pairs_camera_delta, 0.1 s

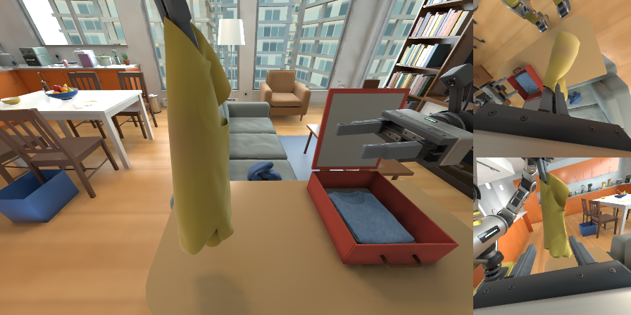R 197 -30 284, -100 7 5, 0 -56 83, 65. L -65 -146 215, 26 80 54, -71 -22 66, 3. Base. Head 0 34. Camera 543, 0 -83 -56

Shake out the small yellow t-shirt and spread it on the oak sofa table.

R: position x=+0 y=+0 z=-1 | L: position x=+1 y=-1 z=+0 rotation rx=+2.2 ry=+7.3 rz=+5.0 grip=-3 | base forward=+0 left=+0 turn_left=+0.0 | head pan=+0.0 tilt=+0.1
